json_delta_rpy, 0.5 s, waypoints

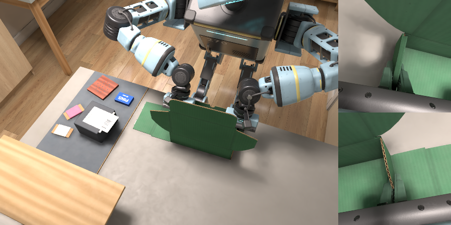R 559 -77 28, 50 3 -87, 5 -100 -1, 3. L 555 153 44, 41 2 -91, 5 -100 0, 10. Base. Camera 1071 152 941, -51 -25 -83, -38 92 -5

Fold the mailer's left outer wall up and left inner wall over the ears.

{"right": {"position": {"x": 1.3, "y": -2.5, "z": -1.0}, "rotation": {"roll": -0.2, "pitch": 0.0, "yaw": -0.4}, "grip": 0.00}, "left": {"position": {"x": 0.0, "y": 0.0, "z": -44.0}, "rotation": {"roll": -0.2, "pitch": 0.0, "yaw": 0.3}, "grip": 0.08}, "base": {"forward": -0.1, "left": 0.2, "turn_left": 0.0}}
